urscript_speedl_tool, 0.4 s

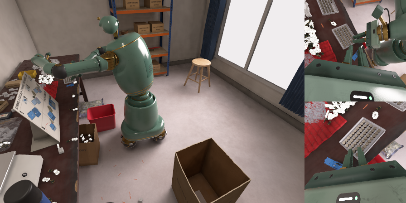R -729 697 1319, -70 70 12, 18 0 98, 15. L -758 580 1228, 18 71 68, 97 -1 -25, 16. Base. Camera 1450, 0 59 81, 100 0 0

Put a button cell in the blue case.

speedl(in_tool([0.005, -0.002, 0.006, -0.01, 0.00, 0.01]), a=5) # right
rq_move(219) # right
speedl(in_tool([0.001, 0.000, 0.000, 0.00, 0.00, 0.00]), a=5) # left
rq_move(218) # left
set_base([0.000, 0.000, 0.000])
